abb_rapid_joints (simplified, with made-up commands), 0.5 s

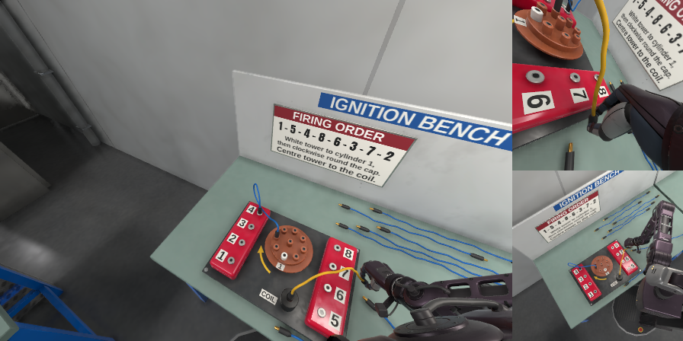R joints 9 89 -85 114 -40 -35 129, 230 -385 901, -2 -1 -100, 100 -8 -2, 3, tips 12 27 104, 13 49 106, 6 37 53, -9 34 48, -18 34 43. Torso joints 846. Base. Camera 128 -22 1568, 68 -15 -71, -22 -98 0
MoveAbsJ [8.6,89.0,-84.8,113.9,-40.2,-35.4,129.0], v10, fine, tool0;
g_MoveTo 3.4;
Set_thumb [11.9,27.2,104.1];
Set_index [13.2,49.2,105.9];
Set_middle [5.6,37.3,53.0];
Set_ring [-8.5,34.4,47.8];
Set_little [-18.1,34.4,43.2];
Set_torso [845.6];
Set_base [0.0,0.0,0.0];

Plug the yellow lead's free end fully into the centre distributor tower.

MoveAbsJ [16.0,96.9,-78.1,118.6,-50.2,-6.8,135.1], v200, fine, tool0;
g_MoveTo 0.0;
Set_thumb [16.9,52.2,94.1];
Set_index [18.2,23.6,93.5];
Set_middle [5.6,37.5,52.6];
Set_ring [-8.9,34.7,47.4];
Set_little [-18.1,35.6,43.0];
Set_base [-0.2,-0.1,0.0];
